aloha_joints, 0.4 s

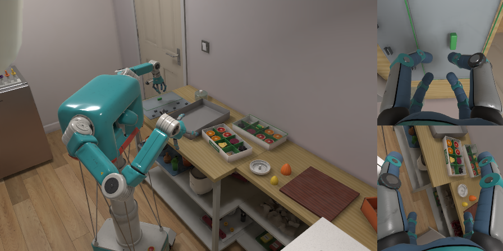R joints 59 44 -22 106 105 -85 67, 425 -95 411, -4 77 -64, 100 3 -4, 126, tips 0 -73 123, 72 0 123, 0 72 123, -72 0 123. L joints -49 54 55 68 72 -77 -59, -36 824 114, 10 14 -99, -99 -6 -11, 36, tips 0 25 123, 24 0 123, 0 -25 123, -24 0 123. Torso joints 524. Base. Camera 800 -1171 1172, -25 80 -54, 96 28 -3
[-0.856, 0.934, 0.957, 1.178, 1.258, -1.347, -1.036, 0.29, 0.000, 0.025, 0.123, 0.024, 0.000, 0.123, 0.000, -0.025, 0.123, -0.024, 0.000, 0.123, 1.026, 0.762, -0.388, 1.852, 1.825, -1.477, 1.174, 1.00, 0.000, -0.073, 0.123, 0.072, 0.000, 0.123, 0.000, 0.072, 0.123, -0.072, 0.000, 0.123, 0.524, 0.000, 0.000, 0.000]

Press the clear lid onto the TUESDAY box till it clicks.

[-0.803, 0.972, 0.935, 0.982, 1.269, -1.332, -1.149, 0.29, 0.000, 0.025, 0.123, 0.025, 0.000, 0.123, 0.000, -0.025, 0.123, -0.024, 0.000, 0.123, 1.026, 0.763, -0.388, 1.852, 1.825, -1.477, 1.174, 1.00, 0.000, -0.073, 0.123, 0.072, 0.000, 0.123, 0.000, 0.072, 0.123, -0.072, 0.000, 0.123, 0.524, 0.000, 0.000, 0.000]
